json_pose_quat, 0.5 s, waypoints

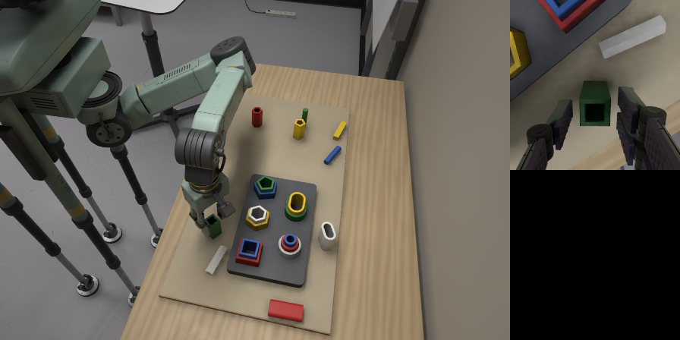R 551 -205 80, 0 0 -100, -64 -77 0, 42. Base. Camera 724 -618 820, -10 61 -79, 98 17 0
{"arm": {"position": [0.551, -0.205, 0.080], "rotation": [0.000, -0.940, 0.342, -0.001], "gripper": 0.042}, "base": [0.000, 0.000, 0.000]}

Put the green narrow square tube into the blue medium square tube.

{"arm": {"rotation": [0.000, -0.940, 0.340, -0.001], "gripper": 0.018}}
